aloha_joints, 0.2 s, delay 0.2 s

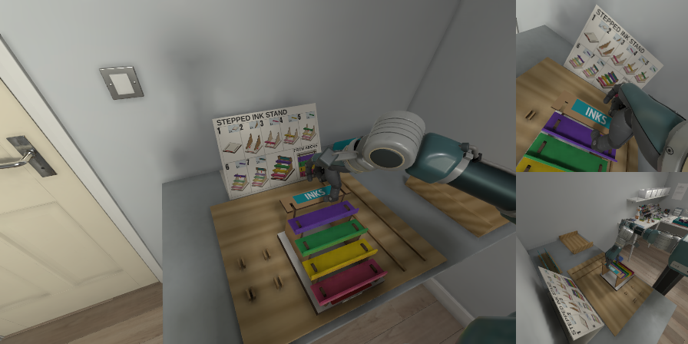R joints 107 95 -90 133 78 -73 43, 410 -303 207, 0 6 -100, 100 -3 0, 39, tips 15 10 115, 15 84 116, 6 43 74, -10 40 66, -21 40 59. Torso joints 629. Base. Head -21 40. Camera 131 -36 561, 72 -27 -64, -36 -93 0
[1.860, 1.655, -1.568, 2.328, 1.362, -1.276, 0.754, 0.40, 0.015, 0.010, 0.115, 0.015, 0.084, 0.116, 0.006, 0.043, 0.074, -0.010, 0.040, 0.066, -0.021, 0.040, 0.059, 0.629, 0.000, 0.000, 0.000, -0.366, 0.692]

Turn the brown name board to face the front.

[1.866, 1.649, -1.556, 2.322, 1.377, -1.291, 0.750, 0.44, 0.015, 0.007, 0.117, 0.015, 0.087, 0.119, 0.006, 0.043, 0.078, -0.010, 0.040, 0.066, -0.021, 0.040, 0.059, 0.629, 0.000, 0.000, 0.000, -0.364, 0.693]
